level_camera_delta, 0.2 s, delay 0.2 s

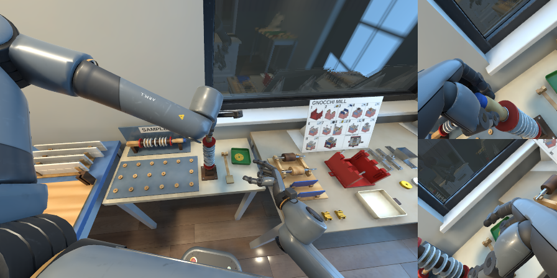R 170 487 282, -77 33 55, 61 13 78, 50, tips 16 1 123, 28 91 125, 6 44 74, -13 40 66. L 2 388 405, 0 100 0, 8 0 -100, 19, tips 17 -28 123, 25 -63 124, 6 -63 124, -13 -40 60. Head 8 47. Camera 715, 0 73 68, 100 0 0

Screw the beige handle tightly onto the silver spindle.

R500500500500500500501t500500500i500499500m500500500r500500500 L499500499500593500485t503473490i499514495m500514494r500499497
